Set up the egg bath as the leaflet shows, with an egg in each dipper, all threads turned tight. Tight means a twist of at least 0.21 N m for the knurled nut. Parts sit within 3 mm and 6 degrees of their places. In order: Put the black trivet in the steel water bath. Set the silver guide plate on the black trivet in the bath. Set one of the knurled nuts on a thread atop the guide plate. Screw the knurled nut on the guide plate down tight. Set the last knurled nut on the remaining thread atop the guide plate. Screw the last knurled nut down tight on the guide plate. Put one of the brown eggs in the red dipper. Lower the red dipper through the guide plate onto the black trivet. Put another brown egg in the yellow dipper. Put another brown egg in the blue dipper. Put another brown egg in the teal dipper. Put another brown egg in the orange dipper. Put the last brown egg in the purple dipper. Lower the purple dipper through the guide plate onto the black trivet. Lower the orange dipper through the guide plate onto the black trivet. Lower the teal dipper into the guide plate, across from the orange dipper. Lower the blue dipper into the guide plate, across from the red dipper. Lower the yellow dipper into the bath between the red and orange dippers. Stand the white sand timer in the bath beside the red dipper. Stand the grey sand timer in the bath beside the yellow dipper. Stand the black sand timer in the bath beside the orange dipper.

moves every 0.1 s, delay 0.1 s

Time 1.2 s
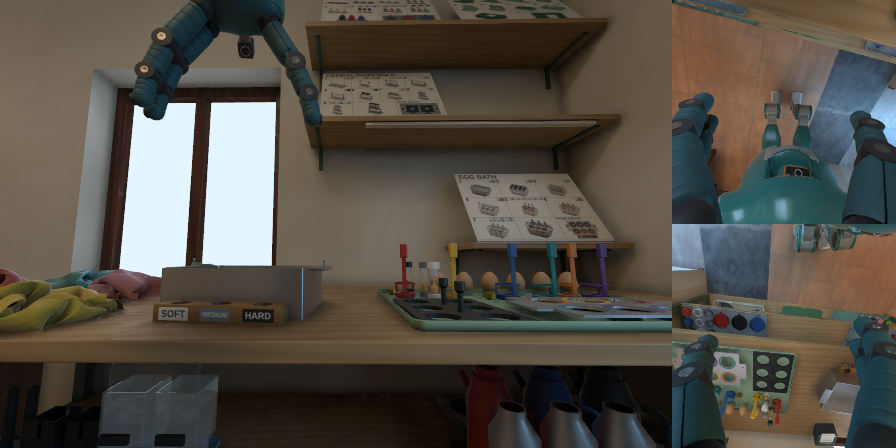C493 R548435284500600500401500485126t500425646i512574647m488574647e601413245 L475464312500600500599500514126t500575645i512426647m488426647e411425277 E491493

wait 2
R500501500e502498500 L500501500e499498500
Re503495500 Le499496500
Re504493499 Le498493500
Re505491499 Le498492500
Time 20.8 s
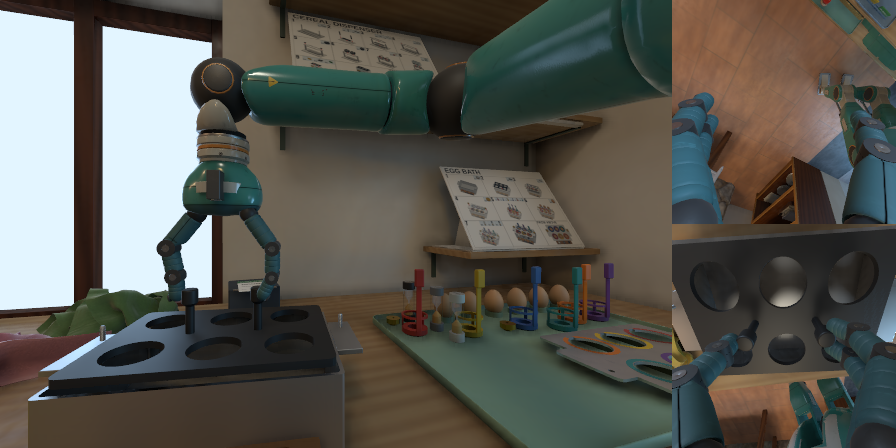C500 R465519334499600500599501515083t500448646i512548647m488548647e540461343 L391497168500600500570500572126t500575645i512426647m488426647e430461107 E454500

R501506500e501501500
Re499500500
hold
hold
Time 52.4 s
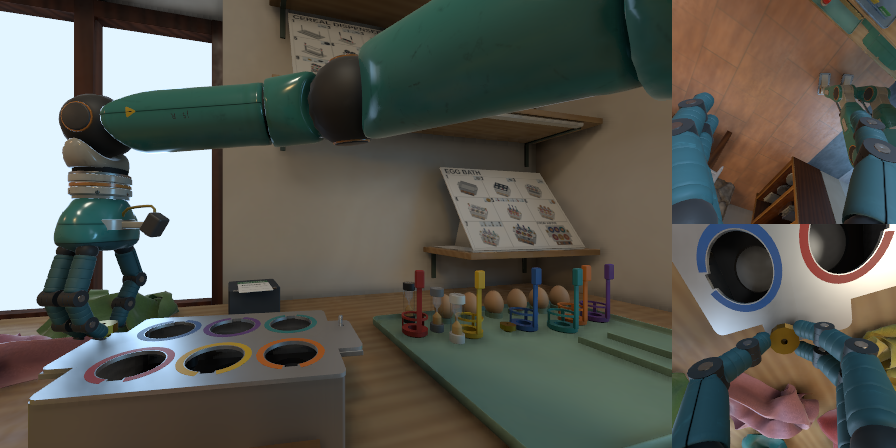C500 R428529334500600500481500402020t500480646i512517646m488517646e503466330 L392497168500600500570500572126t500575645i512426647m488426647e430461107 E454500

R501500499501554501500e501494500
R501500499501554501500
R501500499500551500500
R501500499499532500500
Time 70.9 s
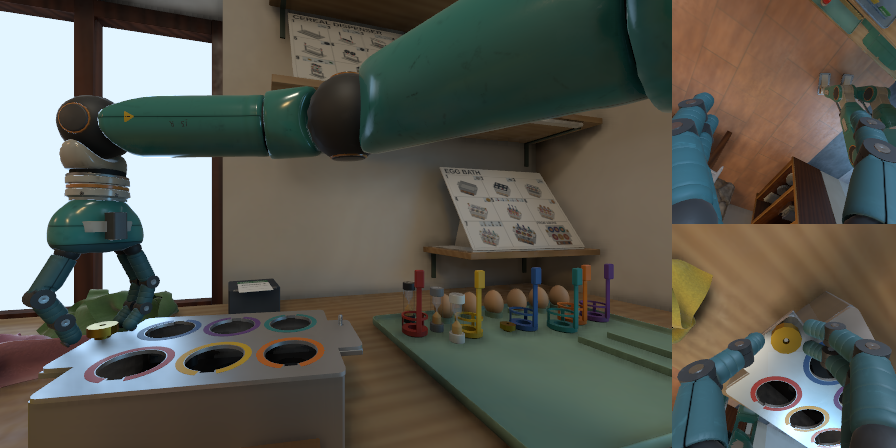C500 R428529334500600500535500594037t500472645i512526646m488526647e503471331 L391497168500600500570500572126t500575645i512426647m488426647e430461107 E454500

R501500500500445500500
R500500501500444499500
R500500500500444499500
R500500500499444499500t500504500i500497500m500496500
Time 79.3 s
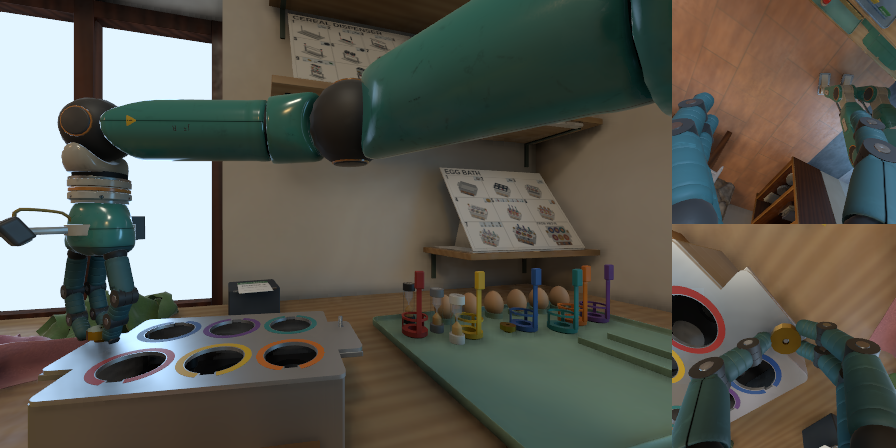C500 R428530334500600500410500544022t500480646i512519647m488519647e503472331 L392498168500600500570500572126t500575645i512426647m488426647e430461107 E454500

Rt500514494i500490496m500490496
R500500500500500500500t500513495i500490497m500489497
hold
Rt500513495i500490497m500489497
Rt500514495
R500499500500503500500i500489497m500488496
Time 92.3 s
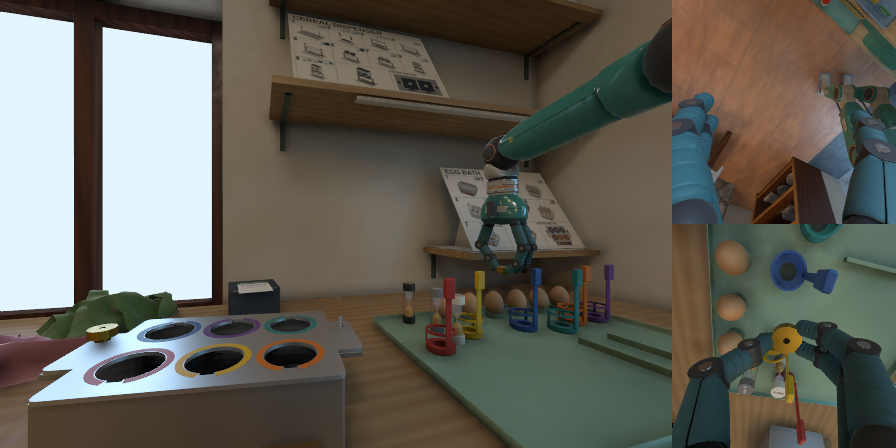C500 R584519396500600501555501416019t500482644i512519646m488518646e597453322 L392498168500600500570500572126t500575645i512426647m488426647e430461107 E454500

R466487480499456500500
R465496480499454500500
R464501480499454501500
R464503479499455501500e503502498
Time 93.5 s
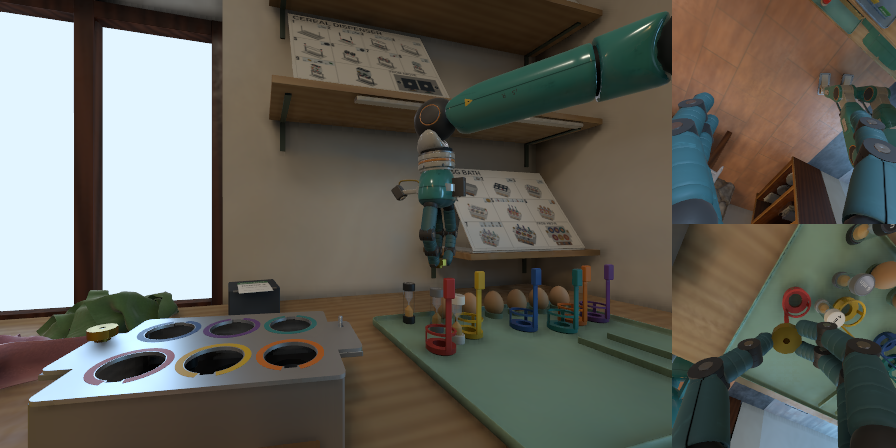C500 R540514369500600500554500584019t500482644i512519646m488518646e597451322 L392498168500600500570500572126t500575645i512426647m488426647e430461107 E454500

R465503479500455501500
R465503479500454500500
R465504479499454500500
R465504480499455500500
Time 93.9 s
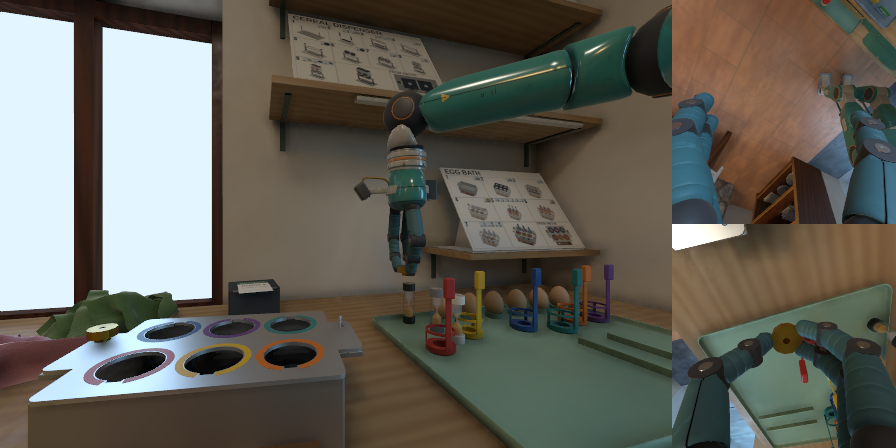C500 R525516360500600501489499599019t500482644i512519646m488518646e592454327 L392498168500600500570500572126t500575645i512426647m488426647e430461107 E454500

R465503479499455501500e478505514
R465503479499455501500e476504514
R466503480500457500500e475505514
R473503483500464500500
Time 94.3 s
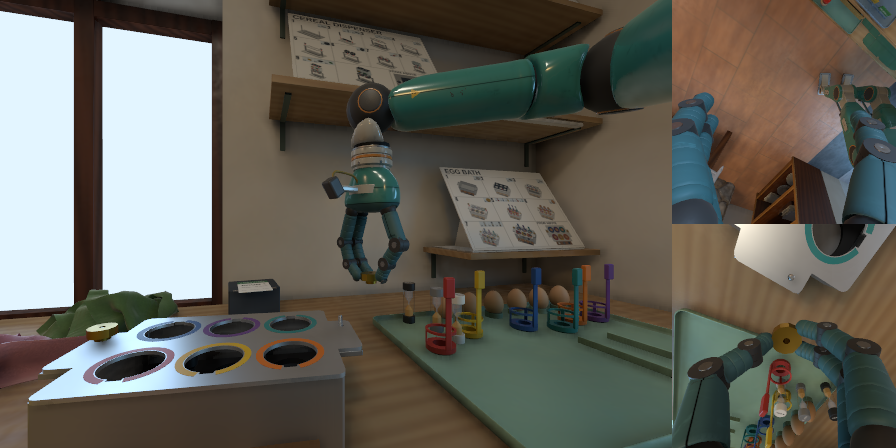C500 R510517351500600500429500570019t500482644i512519646m488518646e582456333 L392498168500600500570500572126t500575645i512426647m488426647e430461107 E454500

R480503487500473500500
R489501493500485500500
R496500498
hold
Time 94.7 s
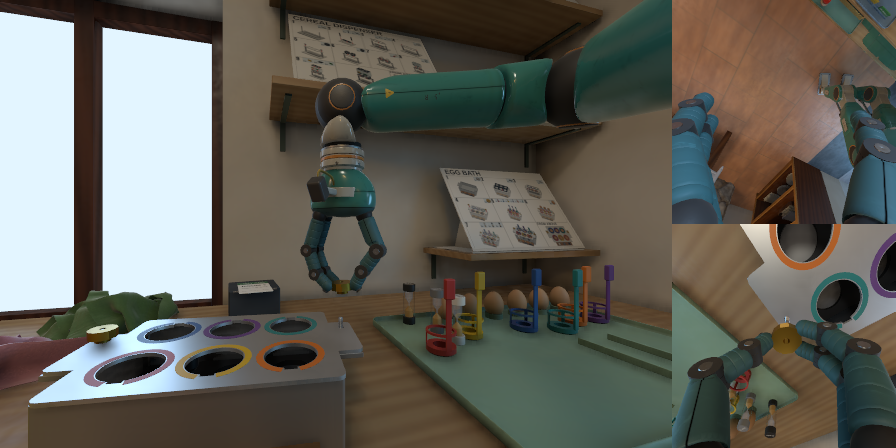C500 R501518345500600500407500536019t500482644i512519646m488518646e575459337 L392498168500600500570500572126t500575645i512426647m488426647e430461107 E454500

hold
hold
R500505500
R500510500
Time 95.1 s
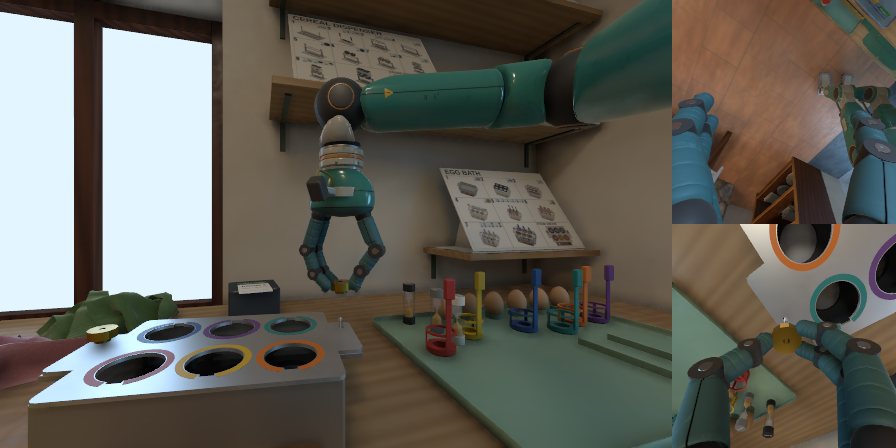C500 R501519346500600500407500536019t500482644i512519646m488518646e575459337 L392498168500600500570500572126t500575645i512426647m488426647e430461107 E454500

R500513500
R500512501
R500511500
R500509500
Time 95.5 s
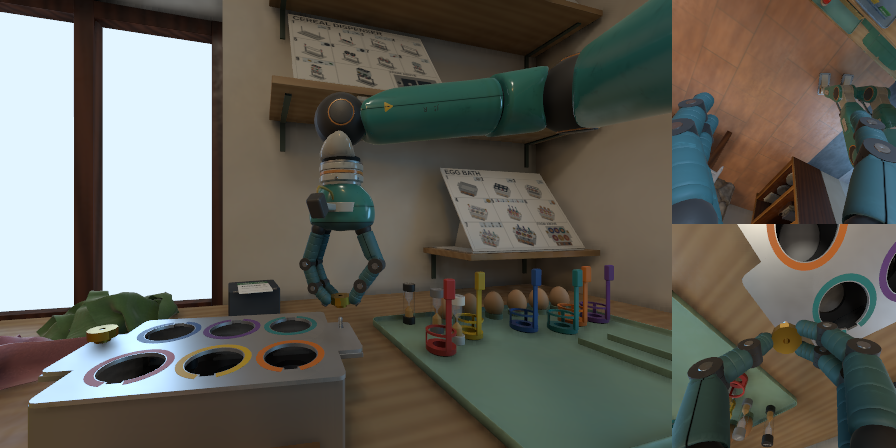C500 R501524346500600500407500536019t500482644i512519646m488518646e575460337 L392498168500600500570500572126t500575645i512426647m488426647e430461107 E454500

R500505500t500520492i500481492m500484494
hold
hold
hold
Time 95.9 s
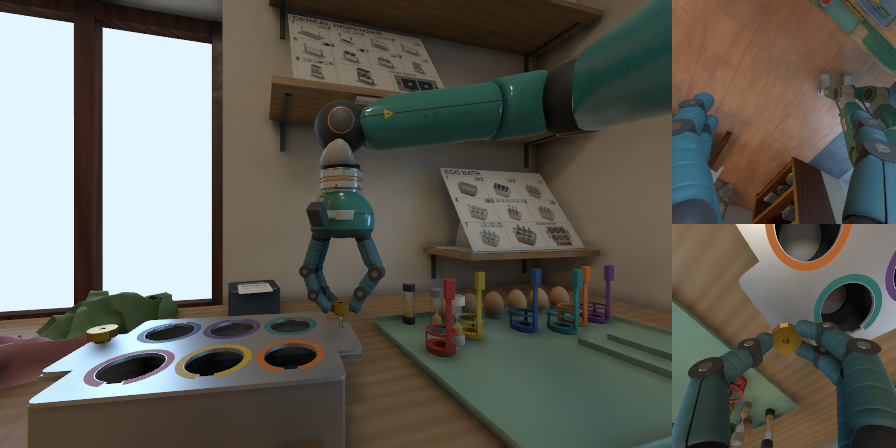C500 R501526346500600500407500536019t500482645i512519646m488517646e575461338 L392498168500600500570500572126t500575645i512426647m488426647e430461107 E454500

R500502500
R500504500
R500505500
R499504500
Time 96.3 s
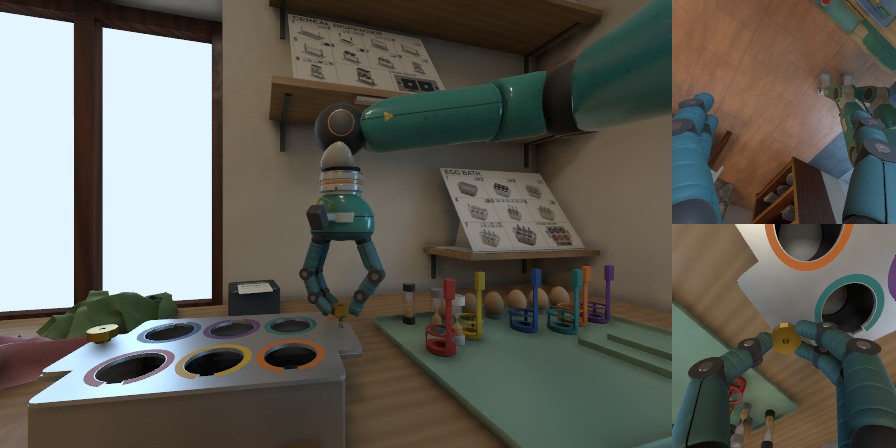C500 R501527346500600500407500536019t500482645i512519646m488517646e575461338 L392498168500600500570500572126t500575645i512426647m488426647e430461107 E454500

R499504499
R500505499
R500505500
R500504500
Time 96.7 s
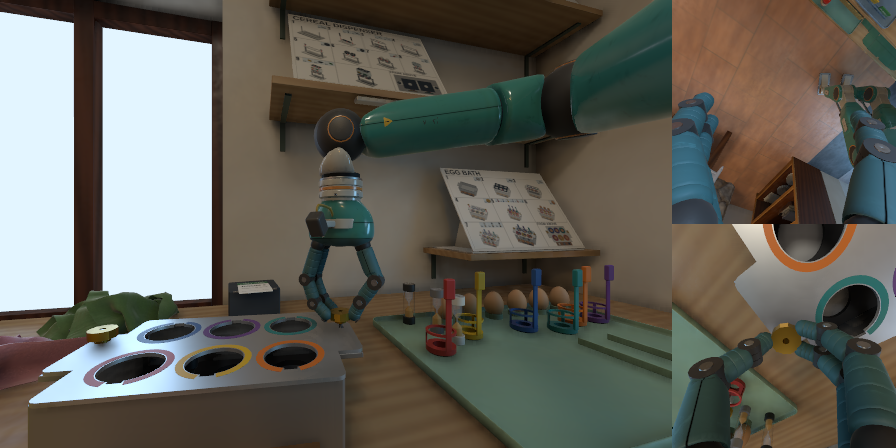C500 R501529346500600500407500536019t500482645i512519646m488517646e574462338 L392498168500600500570500572126t500575645i512426647m488426647e430461107 E454500

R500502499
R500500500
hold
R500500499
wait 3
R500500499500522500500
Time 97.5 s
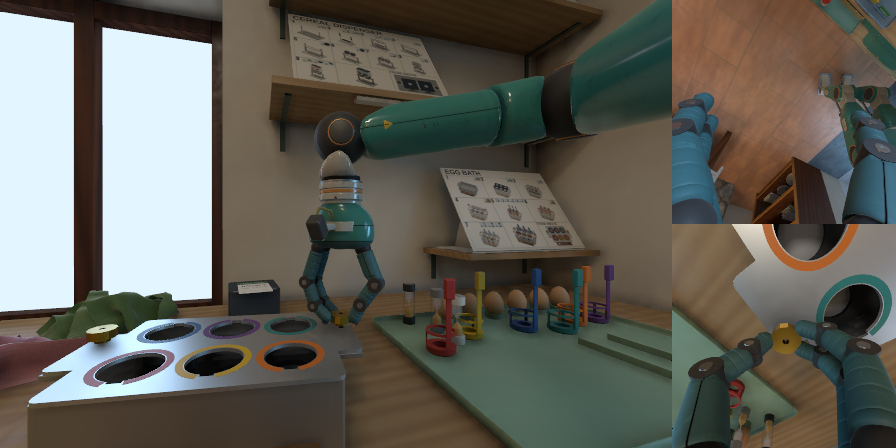C500 R501529346500600500407500536019t500482645i512518646m488517646e574462338 L392498168500600500570500572126t500575645i512426647m488426647e430461107 E454500

R500500499500545500500t500517493i500486495m500488496
R499500498500554500500t500514495i500488496m500491497
R499500498500555500500t500512496i500489497m500492498
R499500499500555500500t500510497i500490497m500493498
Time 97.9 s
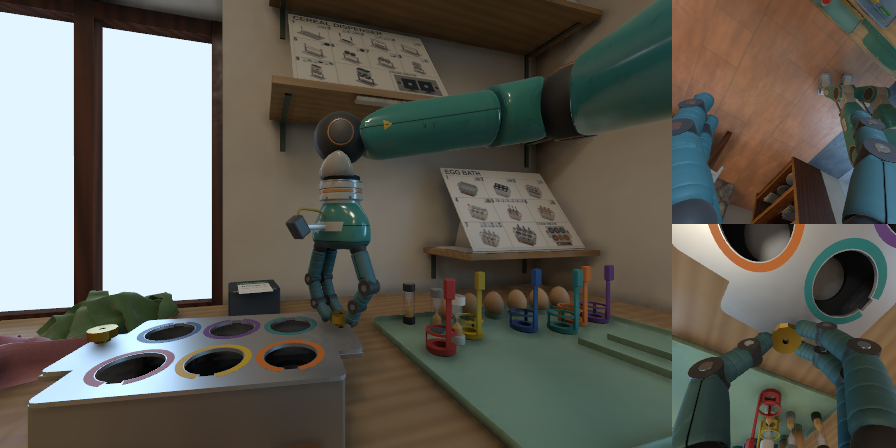C500 R500529346500600500437500578020t500481645i512519646m488518646e574462338 L392498168500600500570500572126t500575645i512426647m488426647e430461107 E454500

R499500499500555500500t500509497i500491497m500493498e500496500
R499500499501555500500m500494498
R499500499501555500500t500508497i500492497
R500501499500555501500
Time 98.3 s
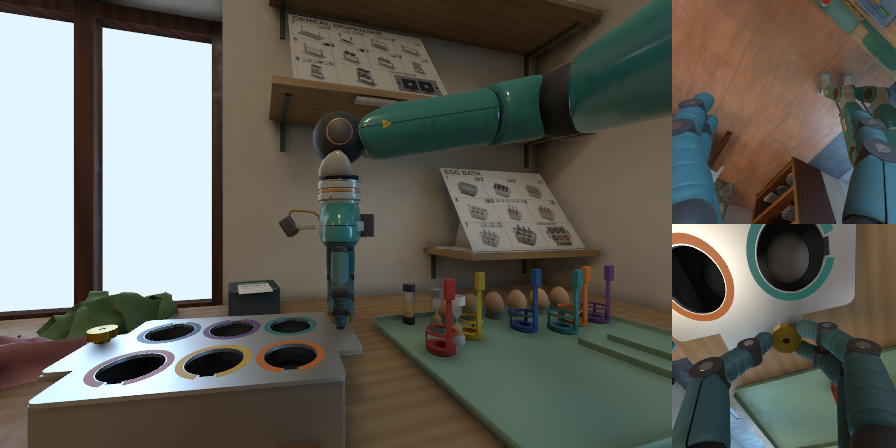C500 R500529346500600500513500599021t500481645i512519646m488518646e574462338 L392498168500600500570500572126t500575645i512426647m488426647e430461107 E454500

R500501500500555501500t500507497m500494498
R500500500500556500500t500507498
R500500500500556500500i500492498
R500501500500555500500t500507498m500495499e500497500
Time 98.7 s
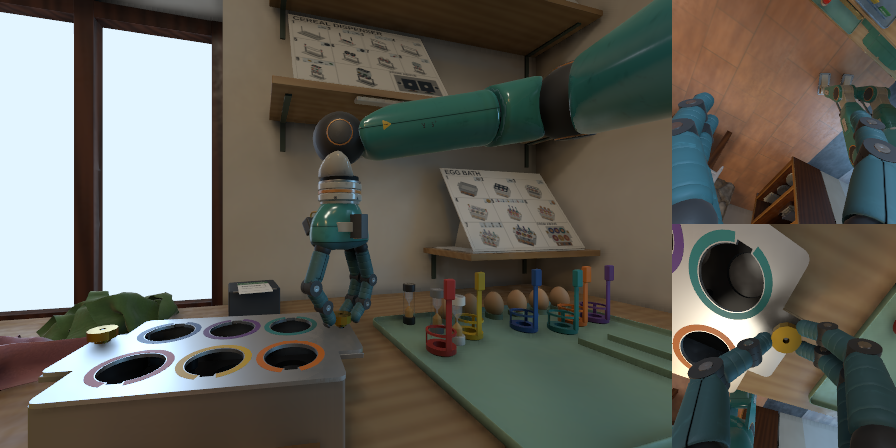C500 R500529346500600500581500558021t500481645i512519646m488518646e574462338 L392498168500600500570500572126t500575645i512426647m488426647e430461107 E454500

R500500500500555500500
R500500500500555500500
R500501500500555500500
R500501500500555500500
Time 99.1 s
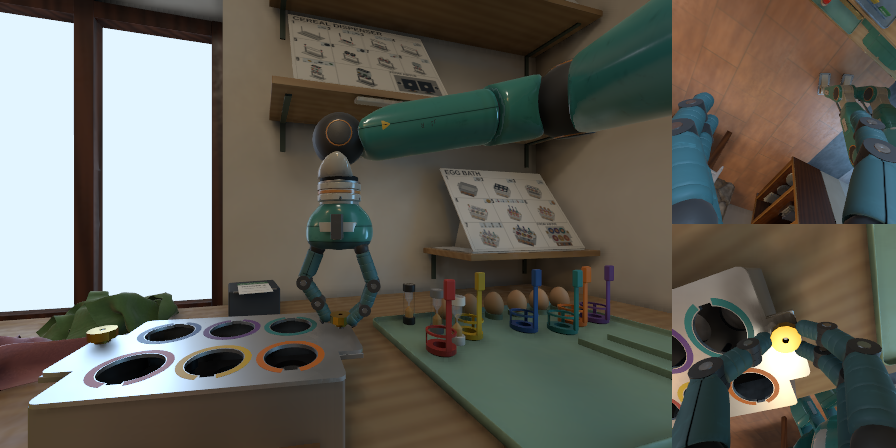C500 R500530346500600500598500482021t500481645i512519646m488518646e574462338 L392498168500600500570500572126t500575645i512426647m488426647e430461107 E454500

R500501499500555500500e499496501
R501501499500555500500
R501500499500555500500
R501501499500555500500
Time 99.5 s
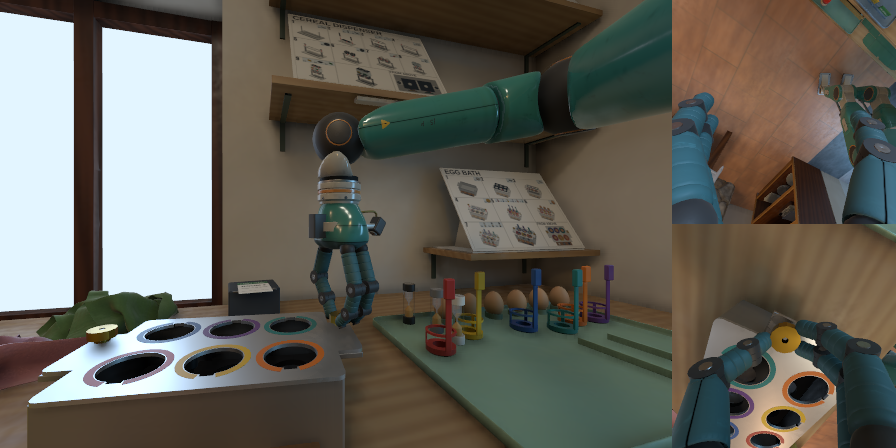C500 R500529346500600500554500416021t500480645i512519646m488517646e574460338 L392498168500600500570500572126t500575645i512426647m488426647e430461107 E454500

R501501499500555500500
R501501499500556500500
R501501499500555500500i500495498m500497499
R501501499500555500500e499498501
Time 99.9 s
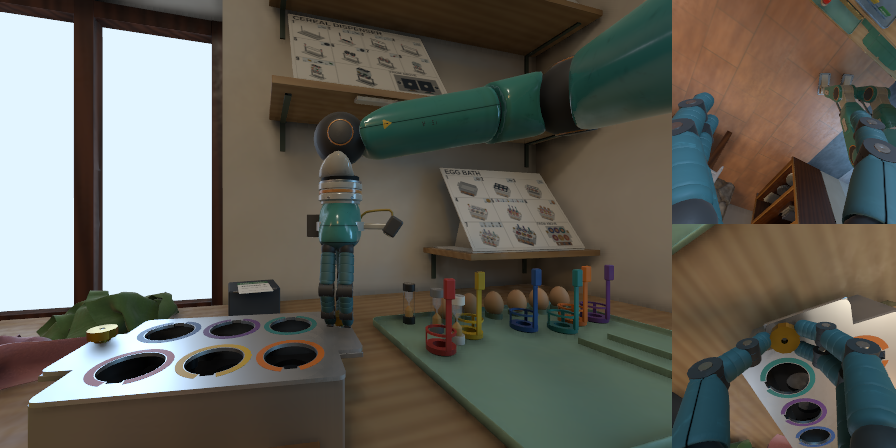C500 R500529346499600500476500403021t500480646i512518646m488517646e574461338 L392498168500600500570500572126t500575645i512426647m488426647e430461107 E454500

R501501499500555500500
R501501499500555500500
R500501499500552500500
R500501499500532500500
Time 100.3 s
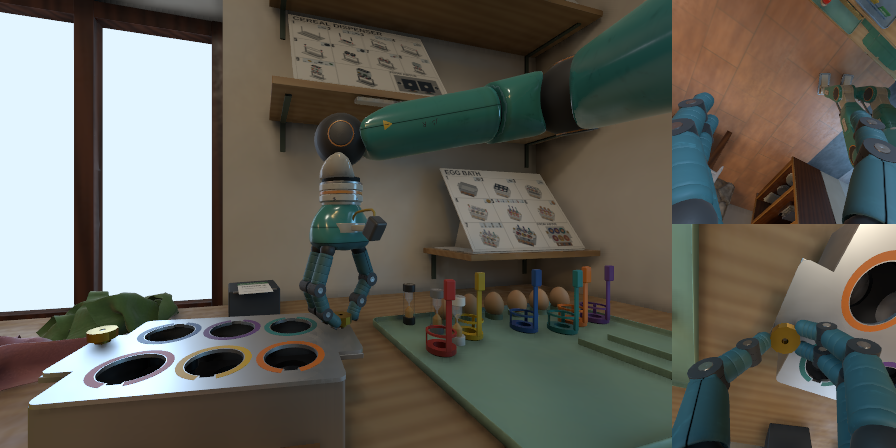C500 R500530346500600501413500451021t500480645i512519646m488518646e574461338 L392498168500600500570500572126t500575645i512426647m488426647e430461107 E454500

R500501499500512500500
hold
hold
R500500500500500500500
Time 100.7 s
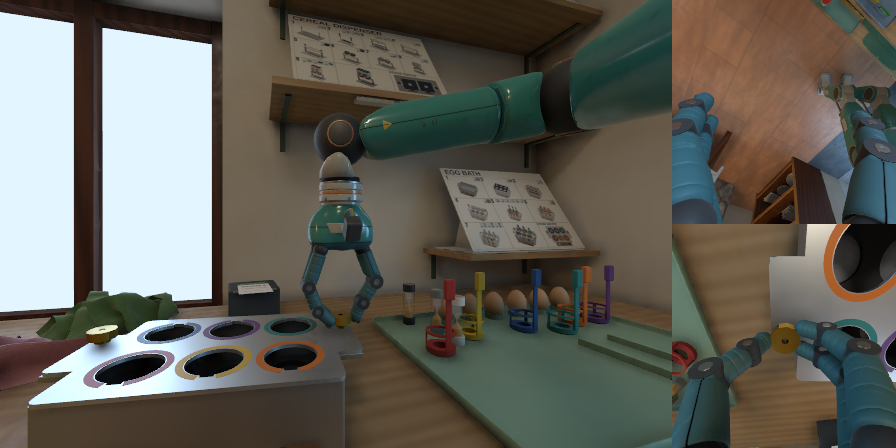C500 R500530346500600501402500479021t500480645i512519646m488518646e574461338 L392498168500600500570500572126t500575645i512426647m488426647e430461107 E454500

hold
hold
hold
R500500500
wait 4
R500501499500499500500t500504499i500497500m500498500
R500501499499497500500t500499500i500501500m500501500
R500501499499497500500t500498500i500502500m500502500
R500501499500494500500t500497500i500503500m500503500
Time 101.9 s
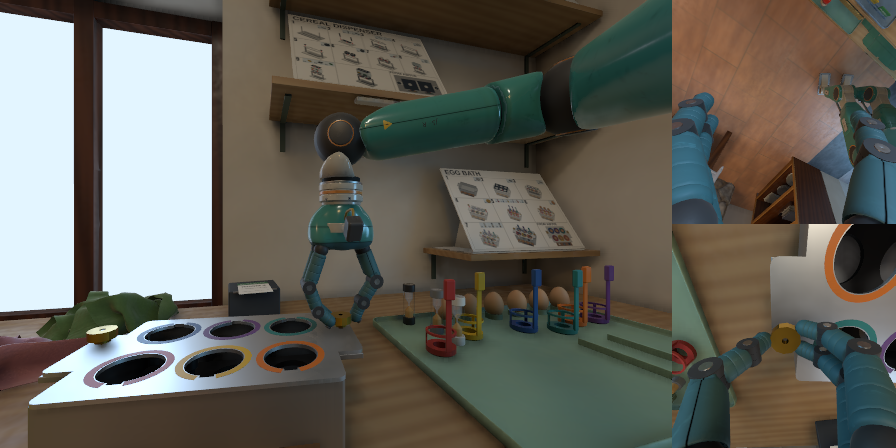C500 R500530346500600500403500477022t500480646i512519646m488518646e574461338 L392498168500600500570500572126t500575645i512426647m488426647e430461107 E454500

R500501500500476500500t500496500i500504500m500504500
R500500500500456500500t500494500i500505500m500507500
R500500500500446500500
R500500501500444500500t500497500m500504500
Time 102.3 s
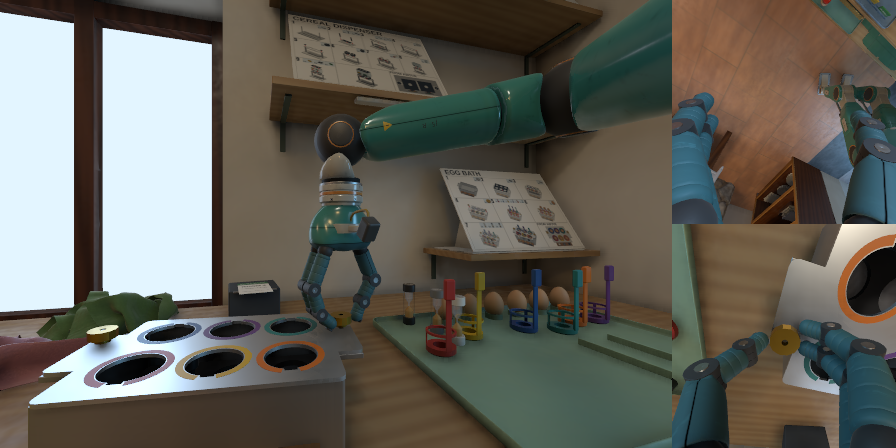C500 R500530346500600500417500445031t500475646i512523646m488522646e574461338 L392498168500600500570500572126t500575645i512426647m488426647e430461107 E454500

R499500501500444500500i500502500
R499500500500445500500e497499501
R499500500500444499500
R499499500500444500500
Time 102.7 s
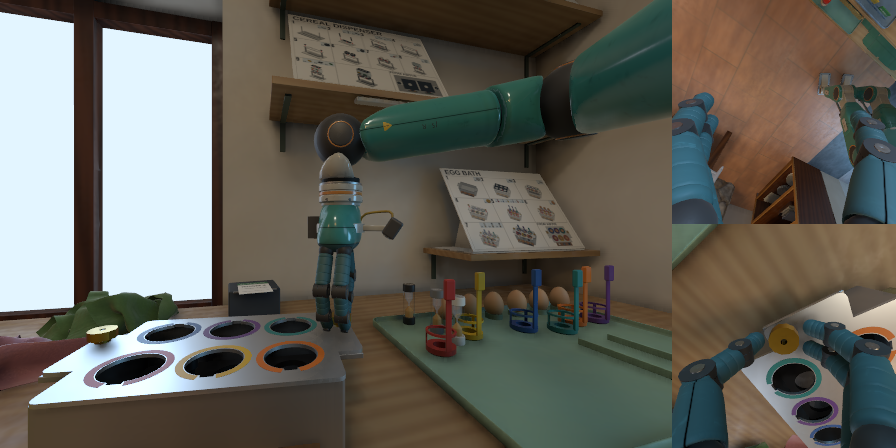C500 R500530346500600500484500401037t500472646i512526646m488526646e574462338 L392498168500600500570500572126t500575645i512426647m488426647e430461107 E454500

R500500500499444500500
R500500500500444500500
R500500500500444500500
R499500500500445500500e500498500
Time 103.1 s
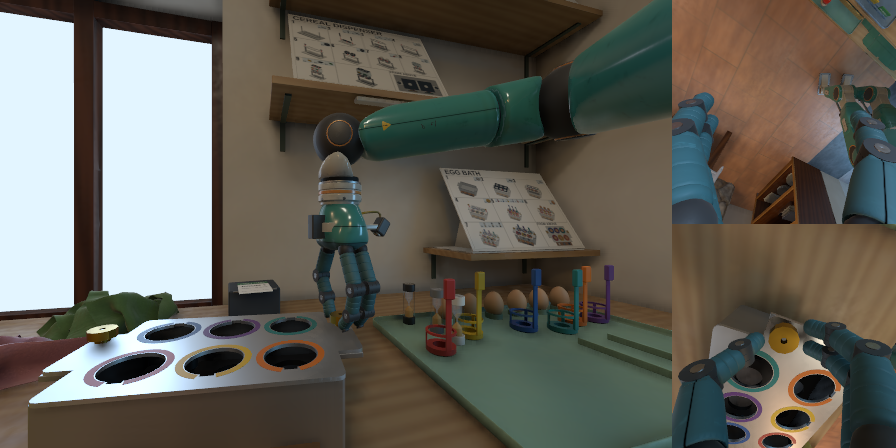C500 R500530346500600500562500422037t500472646i512527646m488526646e574462338 L392498168500600500570500572126t500575645i512426647m488426647e430461107 E454500

R499500499500444500500
R500500499500444500500
R501501499500444499500
R500500500500444500500
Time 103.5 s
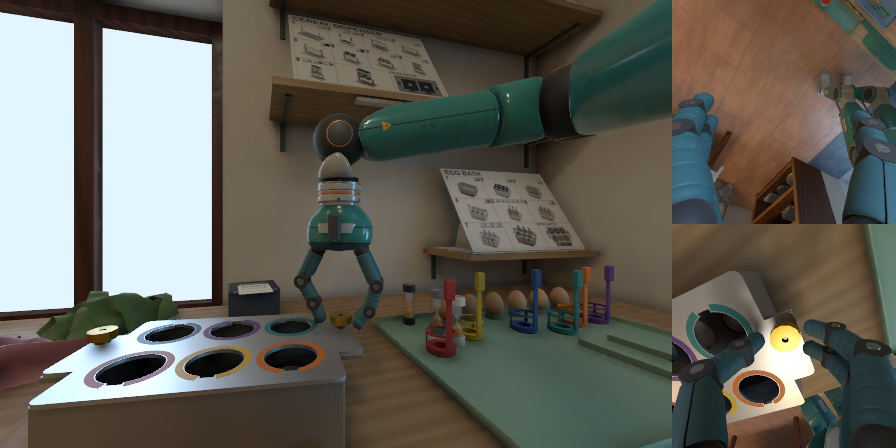C500 R500530346500600500600500492037t500472646i512527646m488526646e574462338 L392498168500600500570500572126t500575645i512426647m488426647e430461107 E454500

R500500500499444500500
R500500499499444499500
R500500499500444500500e499498500
R501500500500444500500
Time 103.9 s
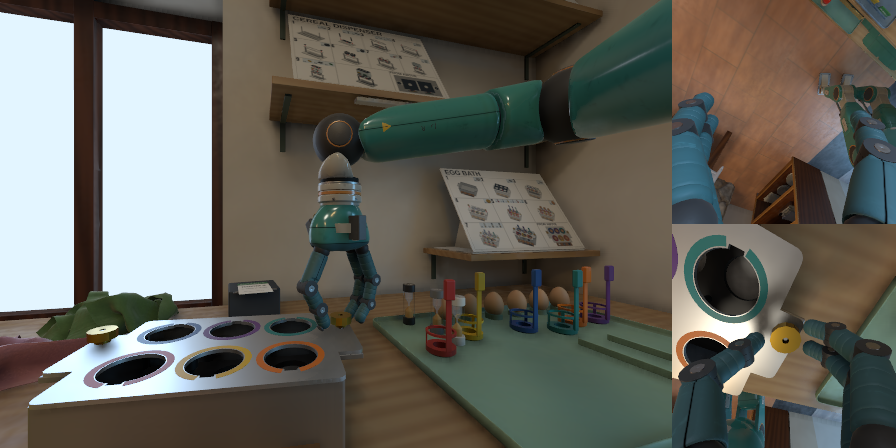C500 R500530346500600500573500569037t500472646i512527646m488526646e574464338 L392498168500600500570500572126t500575645i512426647m488426647e430461107 E454500

R501499500500444500500
R501500500500445500500
R500501500500444500500
R501500500499444500500
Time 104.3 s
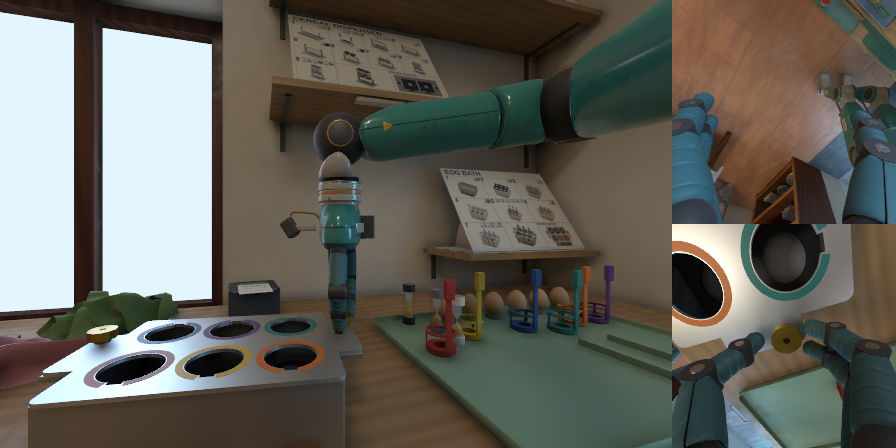C500 R500530346500600500499500600037t500472646i512527646m488526646e574463338 L392498168500600500570500572126t500575645i512426647m488426647e430461107 E454500

R501500500499444499500e500498500
R500500501500444500500t500505500i500497500m500496500
R500500501500444500500i500496500m500495500
R501500500500448500500t500506500
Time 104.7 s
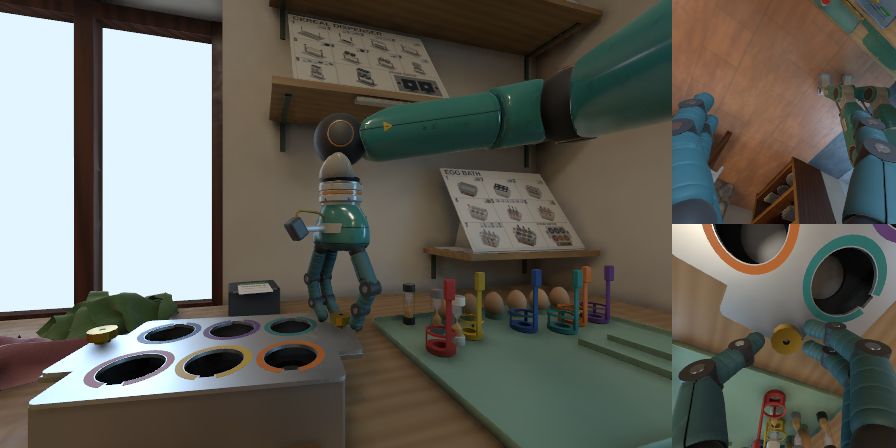C500 R500530346500600500426500567036t500473646i512526646m488526646e574463338 L392498168500600500570500572126t500575645i512426647m488426647e430461107 E454500

R500500500500467500500t500505500i500496500m500495500
Ri500496500m500496500
Ri500496500
Rt500503499i500499500m500499499
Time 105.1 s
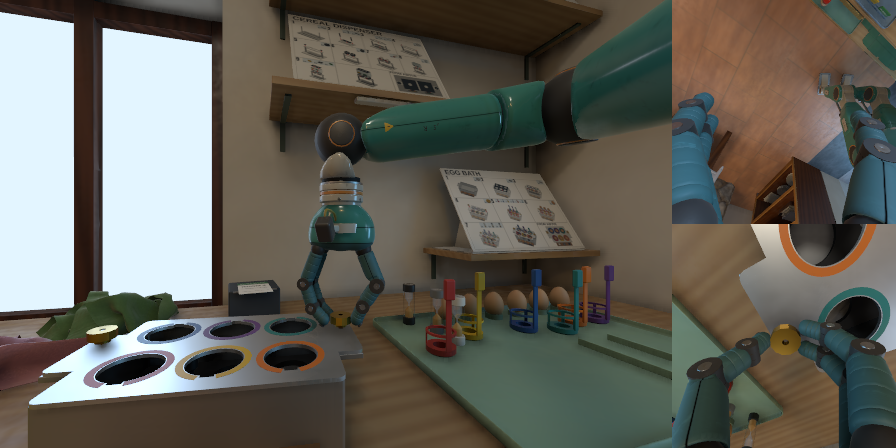C500 R500530346500600500403499523025t500479646i512521646m488521647e575464338 L392498168500600500570500572126t500575645i512426647m488426647e430461107 E454500

Rt500505498i500499500m500497499
hold
Rt500506498i500498499m500495499
hold
R500500500500503500500
R500500500500523500500
